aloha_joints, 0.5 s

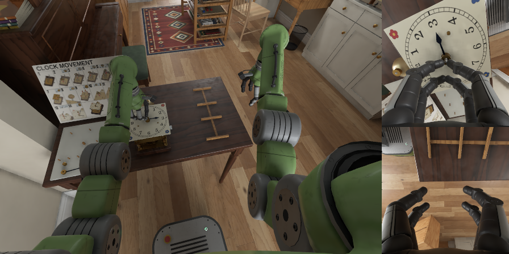R joints 22 22 70 20 59 -147 37, 570 -395 213, 0 0 -100, 100 0 0, 70, tips 19 -43 147, 18 43 147, -18 43 147, -18 -43 147. L joints -10 22 58 27 51 -137 40, 612 102 153, 0 0 -100, -93 37 0, 3, tips 19 9 146, 18 -10 147, -18 -5 146, -18 6 146. Torso joints 692. Base. Camera 105 -17 747, 55 -12 -82, -21 -98 0
[-0.178, 0.379, 1.021, 0.477, 0.896, -2.385, 0.697, 0.03, 0.019, 0.009, 0.146, 0.018, -0.010, 0.147, -0.018, -0.005, 0.146, -0.018, 0.006, 0.146, 0.383, 0.381, 1.229, 0.351, 1.034, -2.562, 0.647, 0.55, 0.019, -0.043, 0.147, 0.018, 0.043, 0.147, -0.018, 0.043, 0.147, -0.018, -0.043, 0.147, 0.692, 0.000, 0.000, 0.000]

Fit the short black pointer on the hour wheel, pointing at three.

[-0.178, 0.380, 1.013, 0.479, 0.890, -2.377, 0.691, 0.00, 0.019, 0.000, 0.142, 0.018, 0.003, 0.141, -0.018, 0.006, 0.141, -0.018, -0.004, 0.141, 0.383, 0.382, 1.227, 0.351, 1.033, -2.562, 0.646, 0.55, 0.019, -0.043, 0.147, 0.018, 0.043, 0.147, -0.018, 0.043, 0.147, -0.018, -0.043, 0.147, 0.692, 0.000, 0.000, 0.000]
